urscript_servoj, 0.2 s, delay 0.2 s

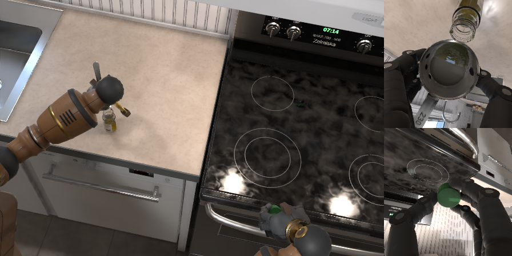R joints 44 -11 75 23 -98 -156, 711 -20 230, 26 54 -80, -96 22 -16, 32, tips 0 -24 144, 23 11 146, 0 26 145, -23 9 146. L joints 15 40 94 6 -102 10, 523 606 142, 7 56 -82, -94 -23 -24, 68, tips 0 44 145, 23 -37 146, 0 -41 146, -23 -35 146. Torso joints 907. Camera 231 -220 1306, 34 42 -84, 83 -55 7
servoj([0.7765, -0.1889, 1.3072, 0.4067, -1.7149, -2.7243]) # right
rq_move(190) # right
set_thumb([0.000, -0.024, 0.144]) # right
set_index([0.023, 0.011, 0.146]) # right
set_middle([0.000, 0.026, 0.145]) # right
set_ring([-0.023, 0.009, 0.146]) # right
servoj([0.2694, 0.7034, 1.6365, 0.0980, -1.7857, 0.1801]) # left
rq_move(118) # left
set_thumb([0.000, 0.044, 0.145]) # left
set_index([0.023, -0.037, 0.146]) # left
set_middle([0.000, -0.041, 0.146]) # left
set_ring([-0.023, -0.035, 0.146]) # left
set_torso([0.907])

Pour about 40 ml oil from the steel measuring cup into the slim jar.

servoj([0.7757, -0.1901, 1.3087, 0.4059, -1.7157, -2.7245]) # right
rq_move(220) # right
set_thumb([0.000, 0.004, 0.133]) # right
set_index([0.023, -0.001, 0.142]) # right
set_middle([0.000, 0.006, 0.139]) # right
set_ring([-0.023, -0.002, 0.141]) # right
servoj([0.2676, 0.7137, 1.6381, 0.1213, -1.7876, 0.1855]) # left
rq_move(147) # left
set_thumb([0.000, 0.010, 0.137]) # left
set_index([0.023, -0.016, 0.142]) # left
set_middle([0.000, -0.023, 0.144]) # left
set_ring([-0.023, -0.015, 0.142]) # left
